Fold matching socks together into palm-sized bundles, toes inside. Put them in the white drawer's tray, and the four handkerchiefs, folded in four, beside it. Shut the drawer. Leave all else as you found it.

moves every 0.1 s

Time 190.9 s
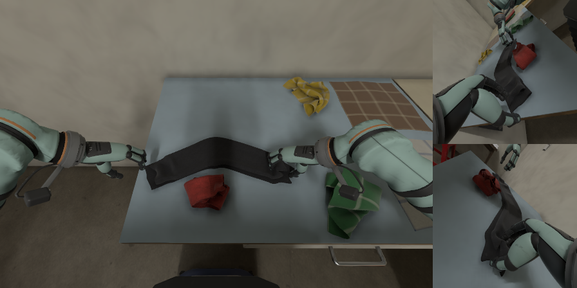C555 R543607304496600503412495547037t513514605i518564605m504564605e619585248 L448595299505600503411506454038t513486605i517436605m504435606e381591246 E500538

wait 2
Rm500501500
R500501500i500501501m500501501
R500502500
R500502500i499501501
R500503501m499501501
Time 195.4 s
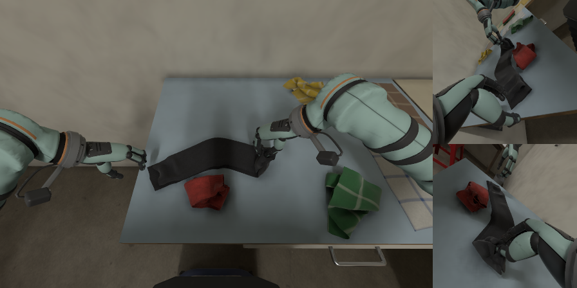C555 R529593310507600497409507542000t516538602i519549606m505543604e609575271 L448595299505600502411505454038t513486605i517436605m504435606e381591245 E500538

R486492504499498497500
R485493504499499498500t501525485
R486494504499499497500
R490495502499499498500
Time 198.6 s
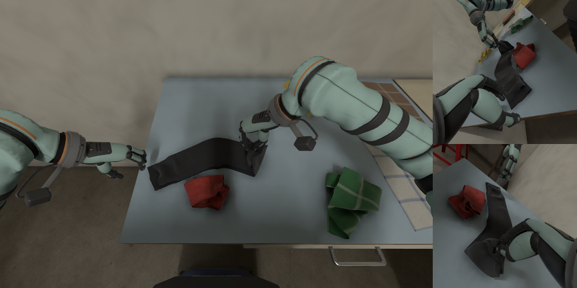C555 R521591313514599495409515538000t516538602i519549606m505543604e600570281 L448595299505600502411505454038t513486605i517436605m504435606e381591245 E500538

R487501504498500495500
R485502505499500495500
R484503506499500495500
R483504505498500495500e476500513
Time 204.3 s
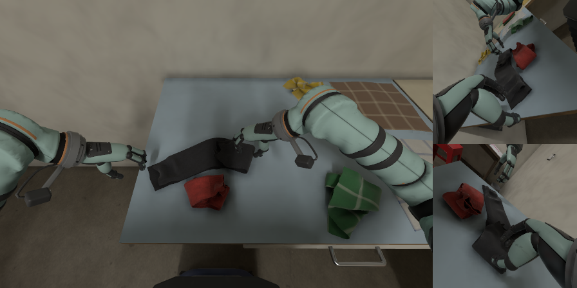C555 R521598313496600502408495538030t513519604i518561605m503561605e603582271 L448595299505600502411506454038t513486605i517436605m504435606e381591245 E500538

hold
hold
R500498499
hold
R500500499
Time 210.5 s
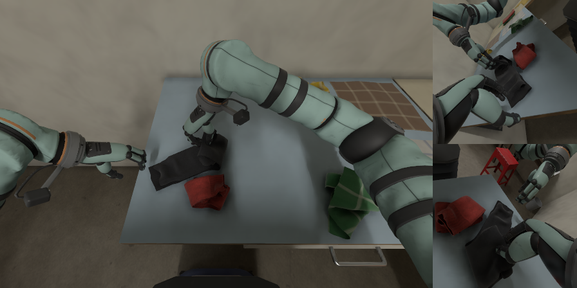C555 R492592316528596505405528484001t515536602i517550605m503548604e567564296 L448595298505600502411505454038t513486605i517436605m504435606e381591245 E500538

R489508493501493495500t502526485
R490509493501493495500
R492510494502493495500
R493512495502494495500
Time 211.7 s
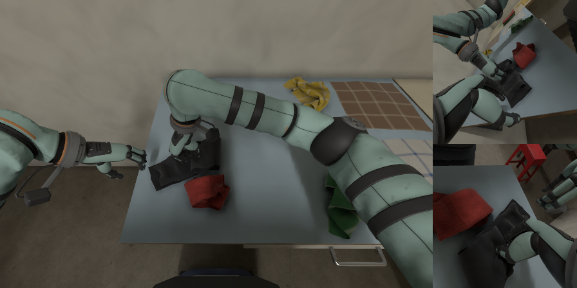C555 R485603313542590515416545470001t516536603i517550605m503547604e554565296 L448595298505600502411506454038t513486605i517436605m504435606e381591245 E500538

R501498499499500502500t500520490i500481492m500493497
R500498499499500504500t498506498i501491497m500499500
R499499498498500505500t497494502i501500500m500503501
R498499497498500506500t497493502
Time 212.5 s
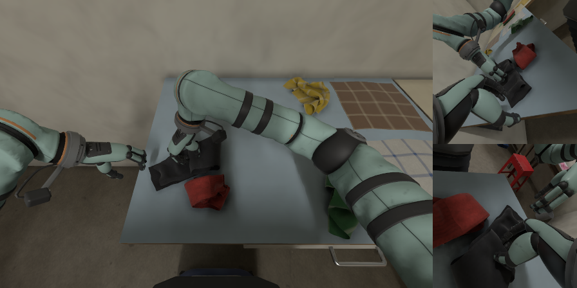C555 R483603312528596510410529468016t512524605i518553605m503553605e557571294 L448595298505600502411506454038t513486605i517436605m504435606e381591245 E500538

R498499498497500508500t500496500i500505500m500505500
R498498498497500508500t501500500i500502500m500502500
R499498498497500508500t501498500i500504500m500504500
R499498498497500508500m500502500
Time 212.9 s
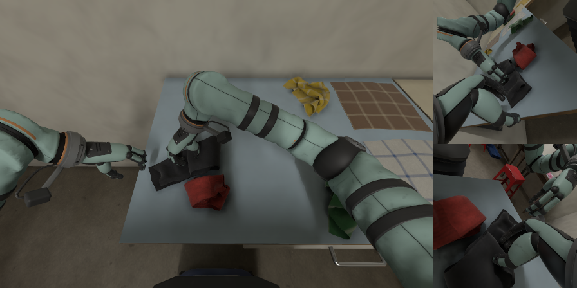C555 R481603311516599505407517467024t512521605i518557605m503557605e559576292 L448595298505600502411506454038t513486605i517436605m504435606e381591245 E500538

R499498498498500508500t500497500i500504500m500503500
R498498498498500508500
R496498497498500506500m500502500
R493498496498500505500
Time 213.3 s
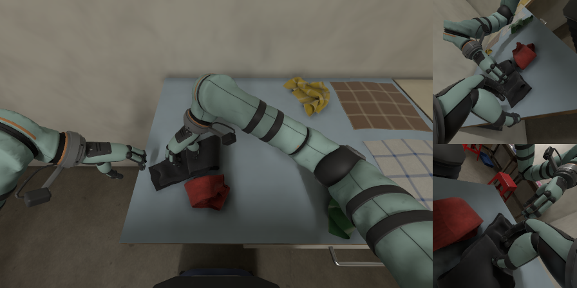C555 R479603310505600502406505467030t512518605i518561605m503560605e560580291 L448595298505600502411506454038t513486605i517436605m504435606e381591245 E500538

R494497496499500504500
R497495497499500503500
R500489498
R501482499
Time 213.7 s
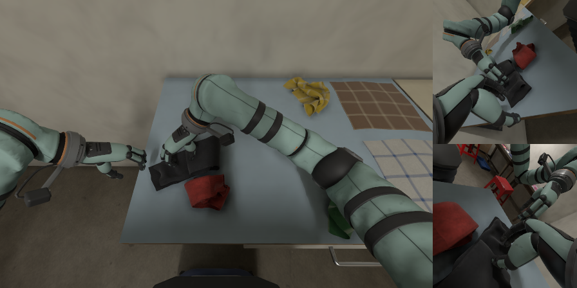C555 R477601309501600500406501467030t512518605i518561605m503561605e560580290 L448595298505600502411506454038t513486605i517436605m504435606e381591245 E500538

R501481499
R502483499500501500500
R507487501500504500500
R513492501500507500500
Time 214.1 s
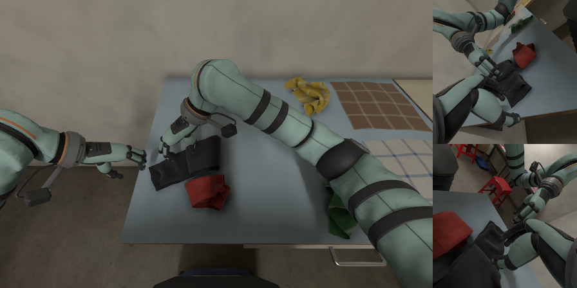C555 R478594310501600500405501469030t512518605i518561605m503561605e562576292 L448595298505600502411506454038t513486605i517436605m504435606e381591245 E500538

R522494502500509500500e520504497
R530495503500511500500
R536495504500513500500
R541495505500514500500
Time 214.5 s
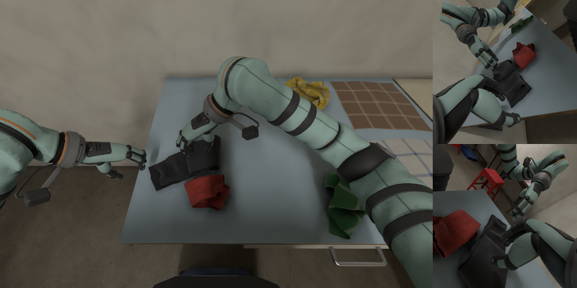C555 R490592311501600501401501486030t512518605i518561605m503561605e574577290 L448595298505600502411506454038t513486605i517436605m504435606e381591245 E500538

R546495505500515500500
R549495505500515500500e541501483
R549496506500515500500
R548497506499515499500
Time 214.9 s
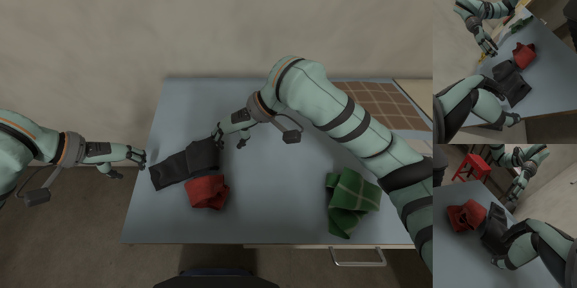C555 R511591314500600501400500509030t512518605i518561605m503561605e592577283 L448595298505600502411506454038t513486605i517436605m504435606e381591245 E500538

R546497505499515499500
R543497505500514500500
R538497504500513500500e525498480
R532497503500512499500e519498483
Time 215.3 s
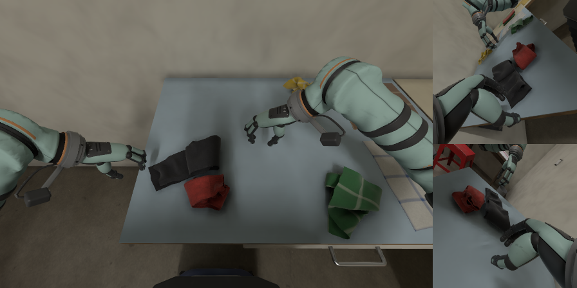C555 R530590316500600501405500531030t512518605i518561605m503561605e607575273 L448595298505600502411506454038t513486605i517436605m504435606e380591245 E500538

R523498502500511499500
R514498501500509500500
R507499500500505500500
hold
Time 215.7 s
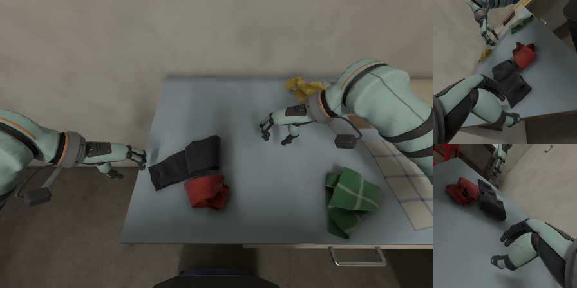C555 R537590317500600501410500543030t512518605i518561605m503561605e612574268 L448595299505600502411506454038t513486605i517436605m504435606e380591245 E500538

hold
hold
hold
L503499500
R500498499 L507501501t499499500i500501500m500501500
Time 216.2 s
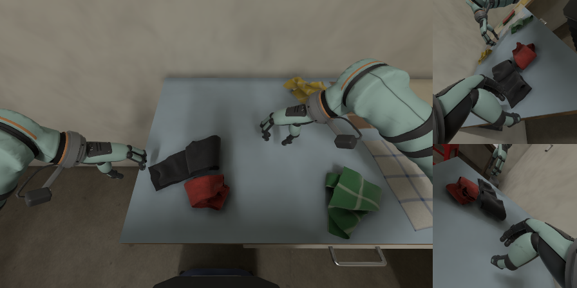C555 R537590317501600500410500543030t512518605i518561605m503561605e612574268 L449595299505600502411505454038t513486605i517436605m504435606e381591246 E500538

L512503502
L515505503
L517506504m500501500
L519507504t500499500i500501500e516511513
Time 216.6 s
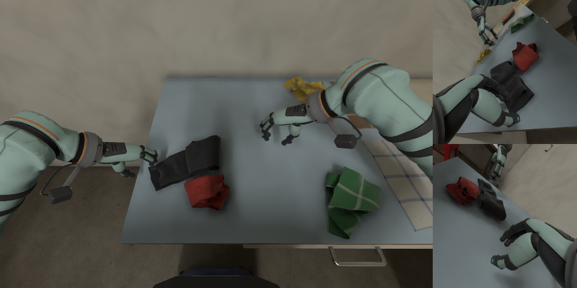C555 R537590317501600500410500543030t512518605i518561605m503561605e612573268 L455598300505600502411505454036t512485605i517436605m504436606e384593250 E500538

L517508504e516512510
L513507503m500501500e513510506
L508506501
L503507499
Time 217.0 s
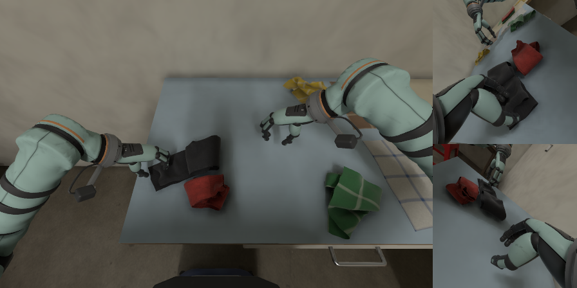C555 R537590317501600500410500543030t512518605i518561605m503561605e612573268 L461602302505600502411505454035t512485605i517437605m504437606e389597252 E500538

L501508499
L500508499
L500508499
L500507499
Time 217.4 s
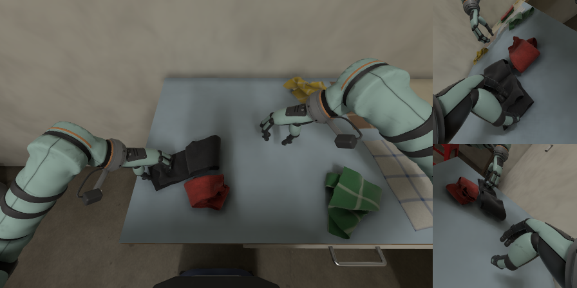C555 R537590317501600500410500543030t512518605i518561605m503561605e612573268 L461606302505600502411505454035t512485605i517437605m504437605e391600250 E500538

L500505499
L499503499
Lt501499500
L500503500i501500500
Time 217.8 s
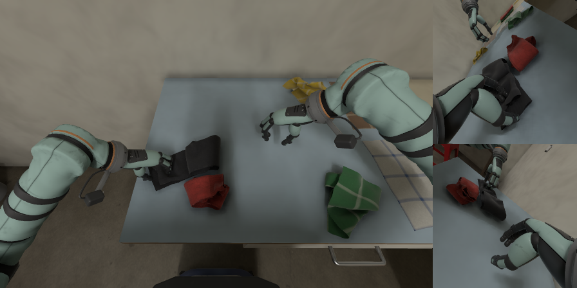C555 R537590317501600501410500543030t512518605i518561605m503561605e612574268 L461607302505600503411505454034t512484605i517437605m504437605e391601250 E500538

Lt501500500
hold
Lt501497500i500503500m500502500
L501503500t501495499
Lt500498500
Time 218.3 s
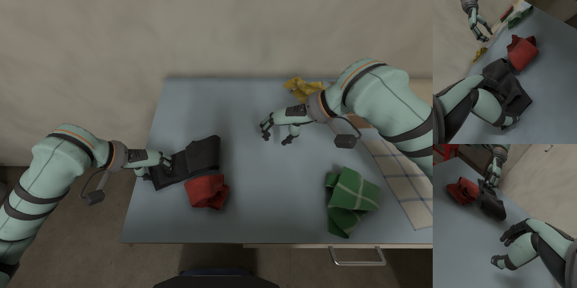C555 R537590317501600500410500543030t512518605i518561605m503561605e612574268 L461607302505600503411505454032t512484605i518439605m504439605e391601250 E500538

L502503501t501496500i500503500
L502502501t501488498i500509498m500504499
L502502500t500496500i500504500m500504500
L502502500t500497500i500504500
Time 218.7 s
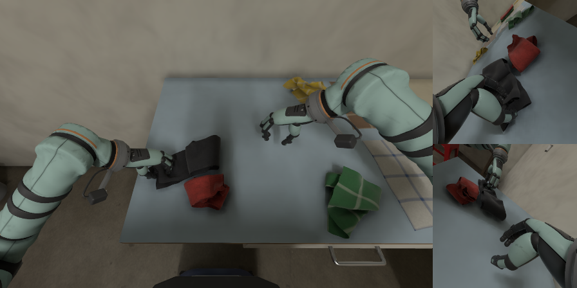C555 R537590317501600500410500543030t512518605i518561605m503561605e612574268 L462607303505600503411506454020t513476604i518444605m504443604e392601251 E500538

L502502500t500499501i500503501m500503501
L502502500i500503501m500503501
L502502500t500497500i500504500m500503501
L502502501t500496500i500505500m500504501
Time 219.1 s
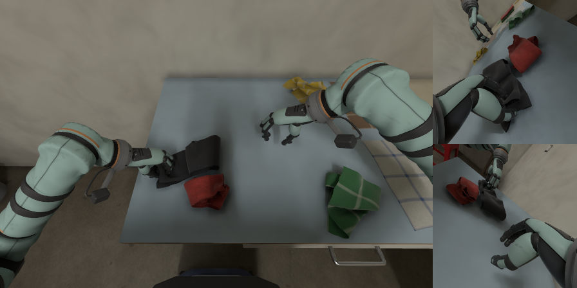C555 R537590317501600501410500543030t512518605i518561605m503561605e612574268 L463607303505600503412506454015t513476604i518448605m504447605e392601251 E500538

L502502501t500496500m500504500
L502502500t500496500i500504500m500504500
L501503500t500495500i500505500m500504500e506505501
L501503500t500494500m500504501e506505501
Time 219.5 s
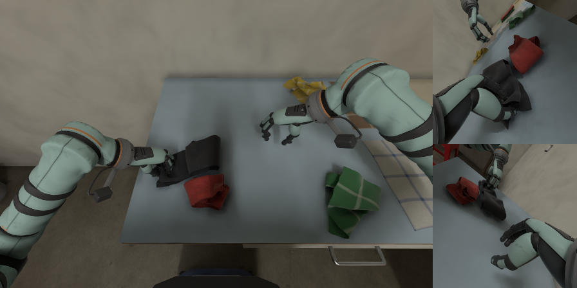C555 R537590317501600501410500543030t512518605i518561605m503561605e612573268 L464607304505600503411506454009t513474605i518453605m504452605e393601252 E500538

L501503500t500496500i500505500m500504501e503502500
L500503500t500499499i500505499m500504500e502501499
Li500505499m500505500e502502498
Li500506499m500505500
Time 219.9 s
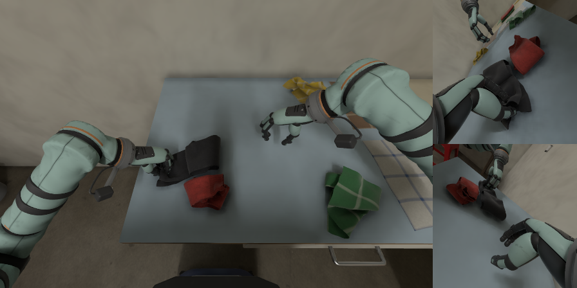C555 R537590317501600501410500543030t512518605i518561605m503561605e612574268 L464607304505600503411506454005t513474605i518456606m504456605e394601253 E500538

L499503499i500501500m500505500
L499500499499500501500t500493499i500503499m500500499
L500496500499501502500t501482495i499509496m500503498
L502491501499501502500t503471488i498515492m500507495
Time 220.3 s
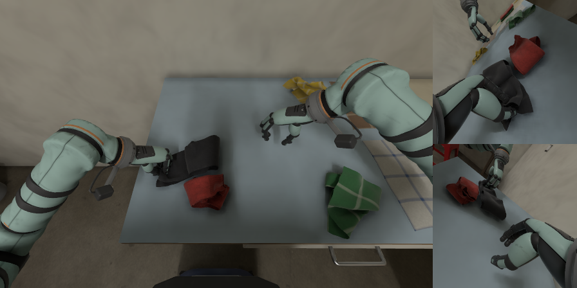C555 R537590317501600500410500543030t512518605i518561605m503561605e612573268 L465606304504600502411504454002t512474605i518460605m504458605e394600254 E500538

L504485501499501502500t505464482i497520488m501511494
L505483501499501502500t505464482i497521488
L506484502499501502500
L507486503498501502500m502509495e505489519
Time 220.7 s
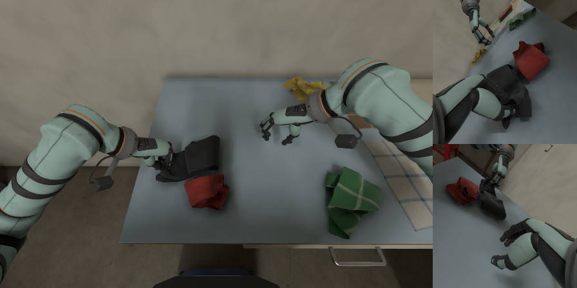C555 R537589317501600501410500543030t512518605i518561605m503561605e612573268 L467600305500600500410500456000t513471605i518458605m502460604e393594262 E500538

L507488503498501503500e506489518
L508489503499501503500t504465482i497523487m502510495e507488518
L510489503499501503500m501511494e508488519
L511490504498502503500e510488520
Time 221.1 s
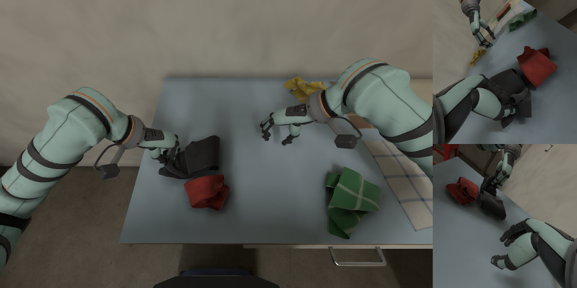C555 R537589317501600500410500543030t512518605i518561605m503561605e612573268 L470596307495600498410495457000t513471605i518458605m504460605e396588270 E500538

L511491504498502503500e511488518
L507494502
L503497500
L500498499
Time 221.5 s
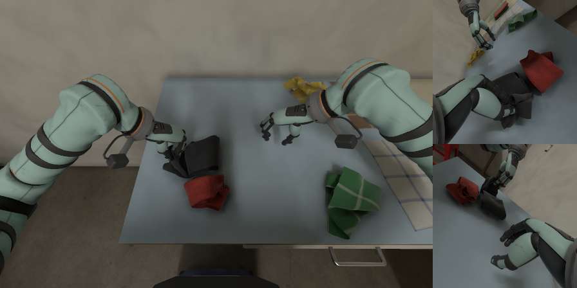C555 R537590317501600500410500543030t512518605i518561605m503561605e612573268 L474593308492600496409491459000t513471605i518458605m503460605e398585275 E500538

hold
hold
hold
L501498499500500501500
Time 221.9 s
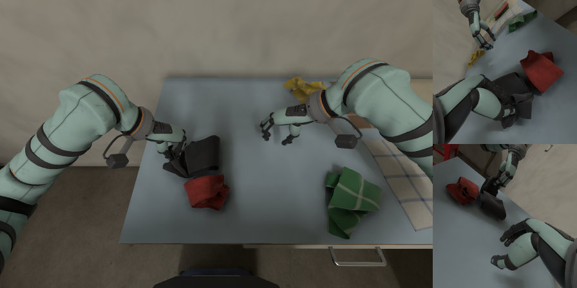C555 R537590317501600500410500543030t512518605i518561605m503561605e612573268 L474593308493600496409492459000t513471605i518458605m503460605e398585275 E500538

L503498500499501502500
L505498502499501504500
L509498504498502505500
L513498505498502505500
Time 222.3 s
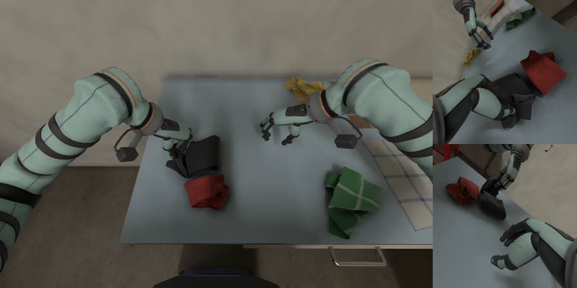C555 R537590317501600500410500543030t512518605i518561605m503561605e612573268 L477593309486599494409485461000t513471605i518458605m503460605e401581279 E500538

L515498505498502506500
L514498505497502506500
L513498505497502506500
L512499504498502506500
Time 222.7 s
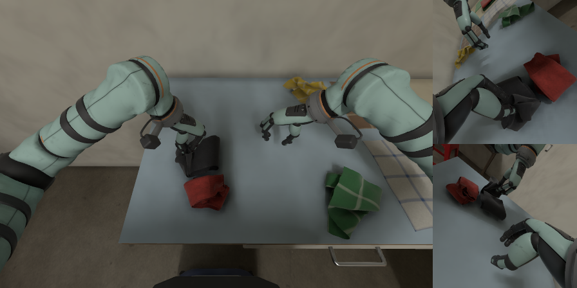C555 R537590317501600500410500543030t512518605i518561605m503561605e612573268 L482593312476597490410474465000t513471605i518458605m503461604e408575286 E500538

L511502504499502506500
L510505504498502506500i497523487
L509507503498502505500e518501507
L508508503498502505500e517502505
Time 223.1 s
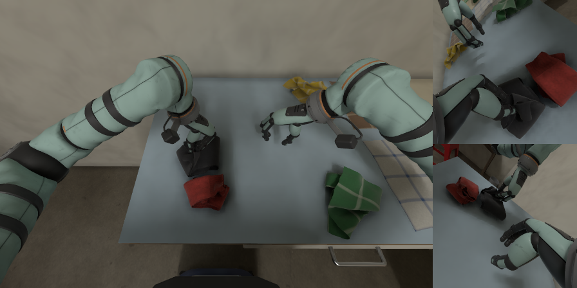C555 R537589317501600500410500543030t512518605i518561605m503561605e612573268 L487596314467594488412465469000t513472605i518459605m503461604e415573290 E500538

L508510502498502506500t504464481e516501505
L507511502499503506500
L505510501499502506500
L504507500499502505500
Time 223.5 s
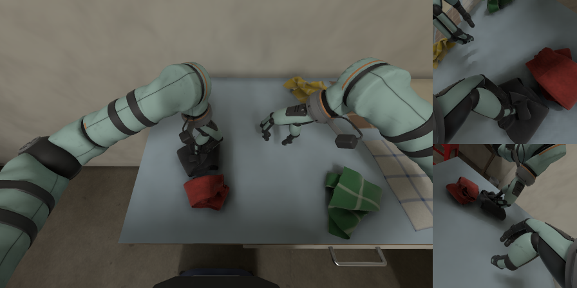C555 R537589317501600500410500543030t512518605i518561605m503561605e612573268 L489601315458590486415456473000t513472605i518459605m503461604e422573292 E500538

L501503500
L500500499
hold
L499499499500500500500
Lt504465482
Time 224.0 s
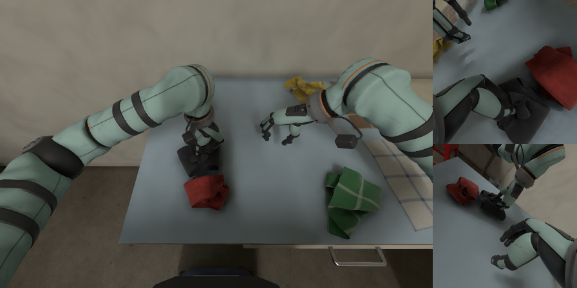C555 R537589317501600500410500543030t512518605i518561605m503561605e612573268 L490602315457589486415455474000t513472605i518459605m503461604e423573292 E500538

L500498499500500498500t503471487i498516491m501506496
L500498499501500497500t501484495i499505497m501499499
L499498499502500496500t500498499i500491501m500490501
L500498499501500495500t499496499i500496500m500493501
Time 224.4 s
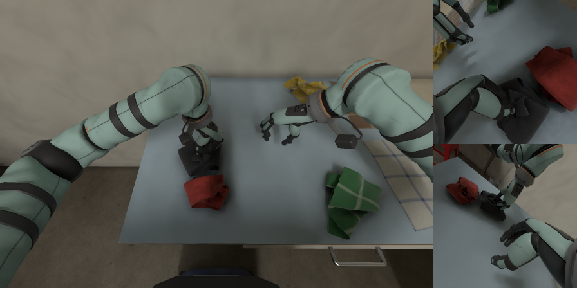C555 R537589317501600500410500543030t512518605i518561605m503561605e612573268 L490601315461591488413459473003t513470605i518454606m503455605e422574292 E500538

L500498499501500495500t499502499i500491499m500489500
L500498499502500495500t499500500i500495499m500494500
L501498500502500494500t500506500i500491499m501489500
L501498500502500494500i500496500m500497500
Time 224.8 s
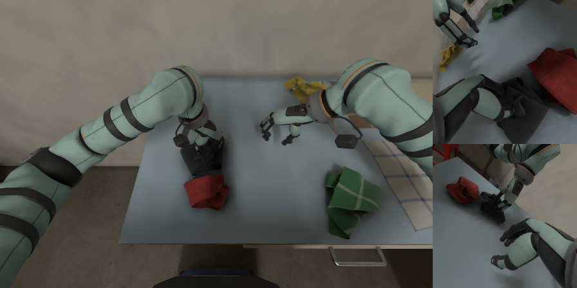C555 R537589317501600500410500543030t512518605i518561605m503561605e612573268 L491601315469595490410467472013t512472604i518447604m504446605e420578290 E500538

L501498499502500494500t500507500i500493500m500496500
L500498499502500494500t500504500i500495501
L501498499502500493500t500504500i500493501m500497500e500514492
L501499500503500493500t500503500i500494501m500497500
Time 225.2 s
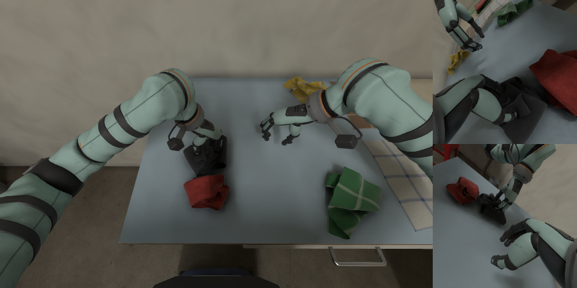C555 R537590317501600500410500543030t512518605i518561605m503561605e612573268 L492601316479597493407478471023t512478604i518441605m503443605e419582287 E500538

L501499500503500492500t500504500i500494500m500497500
L501498500503500491500i500495500m500497500
L502498499503500491500t500503500i500495500
L503499499502500492500t500504500i500495500m500497500
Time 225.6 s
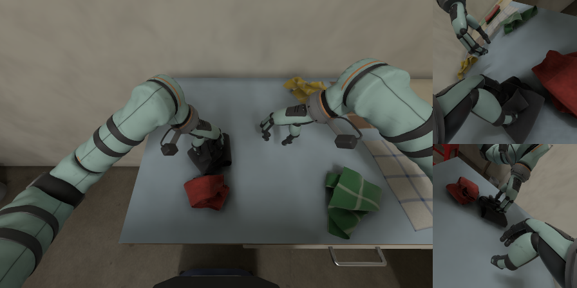C555 R537590317501600500410500543030t512518605i518561605m503561605e612573268 L493601316492600497405491471031t512481604i518436605m503440605e417589283 E500538

L503499500502500493500
L503498501503500493500i500498500
L504499501502499494500i500500501
L506499501501499496500i500502500
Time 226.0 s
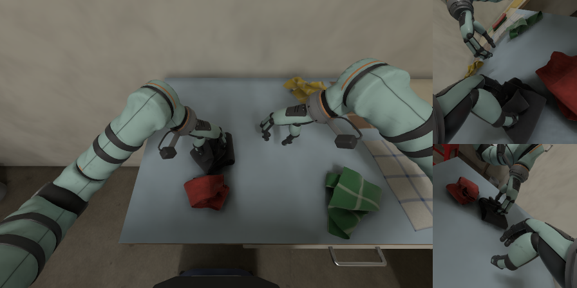C555 R537590317501600500410500543030t512518605i518561605m503561605e612573268 L495601317501600500405501470035t512484604i518434606m503438605e418593279 E500538

L508499501501500498500t501499500i500501500
L509499502501501498500t501494499i500503499m500501500
L509499502501500498500t501491499i500504500m500502500e511506499
L509499502501500498500
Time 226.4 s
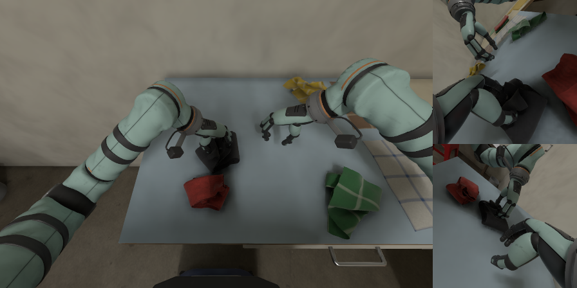C555 R537590317501600500410500543030t512518605i518561605m503561605e612573268 L500601318504600501405504470028t513479604i518438605m503439605e421595279 E500538

L509499502501500498500m500502500
L507498501501500498500t500498500m500502500
L505497500t500500501
L503494500
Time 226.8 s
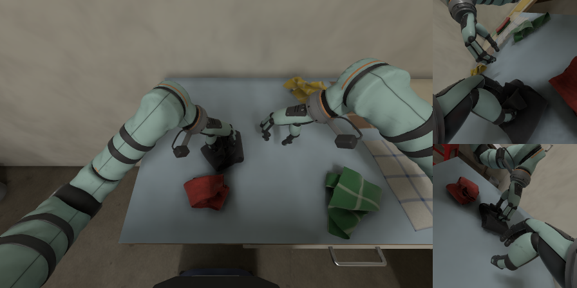C555 R537590317501600500410500543030t512518605i518561605m503561605e612573268 L503601319506600502405506470024t513476604i518439605m503441605e424595279 E500538

L502488500t500501500m500501500
L502482500m500502500
L501481500
L498484499500499500500t500507500i500498500m500496500
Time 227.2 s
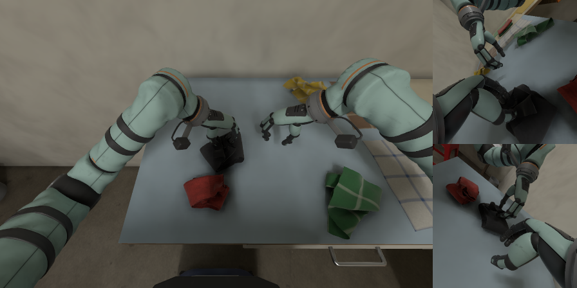C555 R537590317501600500410500543030t512518605i518561605m503561605e612573268 L503594319506600502405506470023t513477604i518439605m504443605e425591283 E500538

L492488498500497500500
L484490497500496500500t500506501i500499500
L475491495499495501500e481498495
L467492493499493501500e475498492
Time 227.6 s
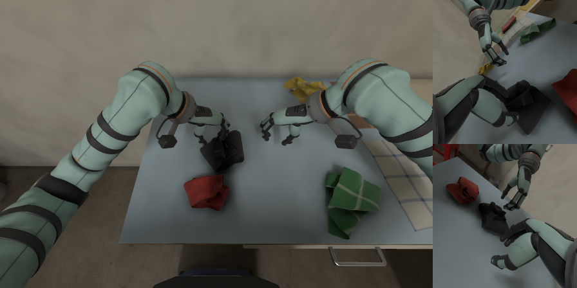C555 R537590317500600500410500543030t512518605i518561605m503561605e612573268 L495591318505600502407506463033t513484605i518438605m503438605e419589283 E500538

L461493492499493501500e468497489
L457494492499493502500e465495487
L455495492499492502500e465494484
L456495492499492502500e466494482
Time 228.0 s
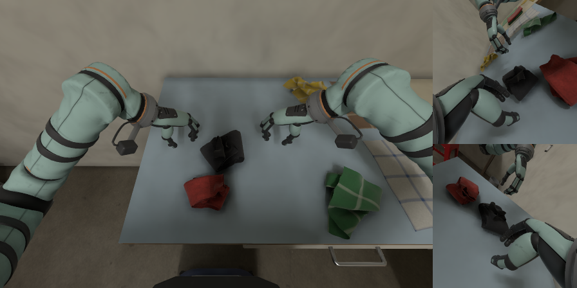C555 R537589317500600500410500543030t512518605i518561605m503561605e612573268 L476588315503600501412504452033t513484605i518438605m503438605e404587277 E500538

L461495492498493502500e471493482
L466496493498494502500e476493484
L475497495499495502500
L484498497499496502500
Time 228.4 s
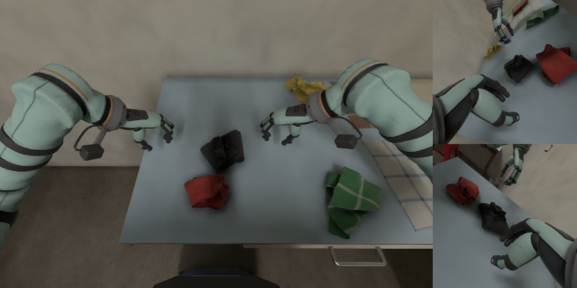C555 R537590317501600500410500543030t512518605i518561605m503561605e612573268 L463587313501600500417501445033t513484605i518438605m503438605e392584269 E500538

L492498498500497501500
hold
hold
hold
